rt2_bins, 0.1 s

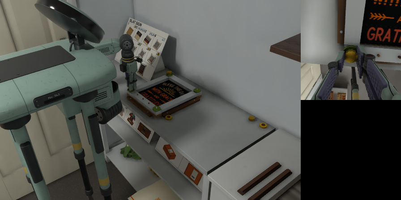R 477 205 66, 0 0 -100, 8 -100 0, 25. Base. Camera -187 -972 848, 46 70 -55, 81 -58 -5

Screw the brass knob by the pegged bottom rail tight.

0 128 128 128 128 129 85 217 128 128 128
